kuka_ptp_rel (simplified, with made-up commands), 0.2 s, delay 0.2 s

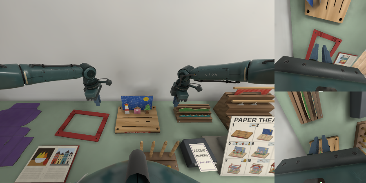R joints 100 33 -125 80 -75 62 -50, 536 -226 165, 1 0 -100, -100 -1 -1, 12. L joints 96 37 -115 82 98 -70 -48, 531 228 178, 1 0 -100, -100 1 -1, 13. Torso joints 475. Base. Head 0 41. Camera 113 0 631, 75 0 -66, 0 -100 0

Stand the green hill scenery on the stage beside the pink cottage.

R: PTP_REL {A1 -1.68, A2 5.19, A3 1.42, A4 -0.76, A5 -1.69, A6 0.50, A7 -4.88}
L: PTP_REL {A1 -0.02, A2 0.03, A3 0.00, A4 -0.02, A5 0.01, A6 0.01, A7 -0.05}
